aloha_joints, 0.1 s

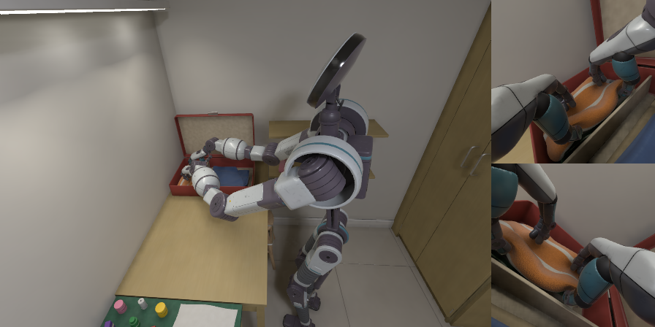R joints 52 15 -16 50 32 -48 -26, 939 -272 82, 18 -8 -98, 91 38 14, 52, tips 22 21 153, 30 94 155, 6 94 155. L joints 58 3 -56 54 16 -45 56, 887 -137 83, 15 -26 -95, -99 -1 -15, 47, tips 22 -26 152, 30 -93 154, 6 -94 154. Torso joints 569. Base. Camera -62 822 1056, 39 -73 -56, -90 -44 -6
[1.004, 0.049, -0.977, 0.946, 0.279, -0.793, 0.969, 0.39, 0.022, -0.026, 0.152, 0.030, -0.093, 0.154, 0.006, -0.094, 0.154, 0.905, 0.254, -0.277, 0.874, 0.557, -0.843, -0.461, 0.44, 0.022, 0.021, 0.153, 0.030, 0.094, 0.155, 0.006, 0.094, 0.155, 0.569, 0.000, 0.000, 0.000]

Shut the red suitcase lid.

[1.004, 0.058, -0.973, 0.976, 0.283, -0.817, 0.968, 0.43, 0.022, -0.022, 0.153, 0.030, -0.094, 0.154, 0.006, -0.094, 0.155, 0.901, 0.261, -0.275, 0.902, 0.553, -0.865, -0.450, 0.44, 0.022, 0.021, 0.153, 0.030, 0.094, 0.155, 0.006, 0.094, 0.155, 0.569, 0.000, 0.000, 0.000]
